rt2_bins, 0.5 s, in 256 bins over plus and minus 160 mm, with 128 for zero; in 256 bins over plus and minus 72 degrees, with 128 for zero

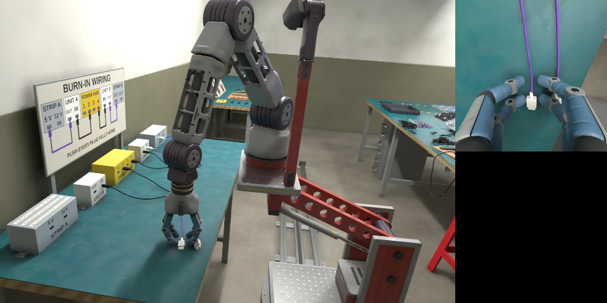R 522 411 15, -1 -1 -100, -99 -14 1, 19, tips 19 -17 146, 18 18 146, -18 20 147, -18 -17 146. Base. Camera 363 1203 570, 5 -94 -34, -99 -8 6

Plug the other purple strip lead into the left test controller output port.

0 128 128 128 130 128 128 255 128 132 128 128 123 128 128 130 128 128 127 128 128 128 128
